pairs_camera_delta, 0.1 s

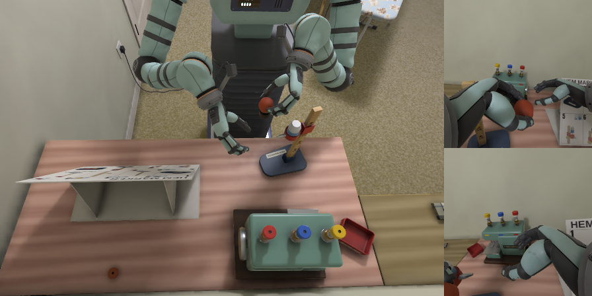R 58 -23 600, 77 42 49, -21 88 -43, 45, tips 13 10 105, 20 68 105, 6 68 105. L 118 -109 607, -72 54 43, -36 -82 44, 30, tips 13 -13 105, 20 -55 105, 6 -56 105. Base. Camera 757, 1 -46 -89

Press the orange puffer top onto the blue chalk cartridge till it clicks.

R: position x=+0 y=+0 z=+0 grip=+1 thumb thumb_x=+0 thumb_y=+0 thumb_z=+0 index index_x=+0 index_y=+0 index_z=+0 middle middle_x=+0 middle_y=+0 middle_z=+0 | L: position x=+30 y=-2 z=-37 rotation rx=-0.4 ry=+0.3 rz=+1.5 grip=-15 thumb thumb_x=+2 thumb_y=-27 thumb_z=-7 index index_x=-1 index_y=+10 index_z=-3 middle middle_x=-1 middle_y=+13 middle_z=-5 | base forward=+0 left=+0 turn_left=+0.0
